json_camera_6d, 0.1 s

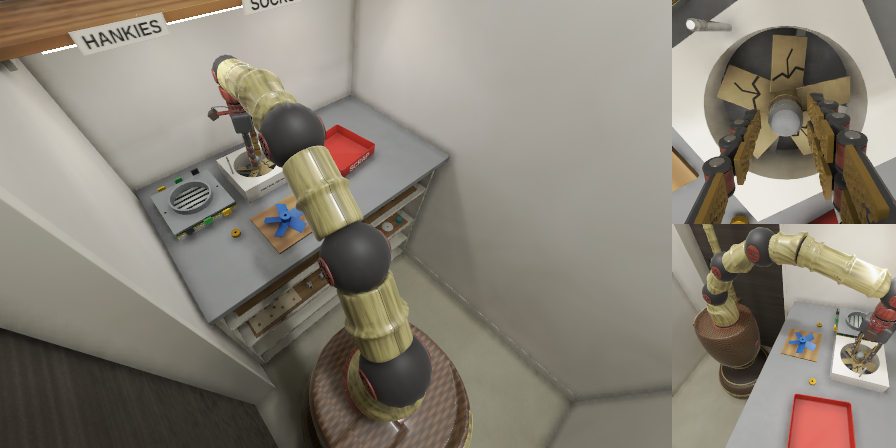R -282 -233 950, 0 60 80, -20 -79 58, 42. Base. Camera 1512, 0 -60 -80
{"arm": {"position": [-0.282, -0.233, 0.950], "rotation": [-0.979, 0.161, -0.121, -0.202, -0.786, 0.584], "gripper": 0.042}, "base": [0.000, 0.000, 0.000]}

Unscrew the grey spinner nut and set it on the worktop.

{"arm": {"position": [-0.282, -0.232, 0.953], "rotation": [-0.982, 0.150, -0.116, -0.190, -0.789, 0.584], "gripper": 0.042}, "base": [0.000, 0.000, 0.000]}
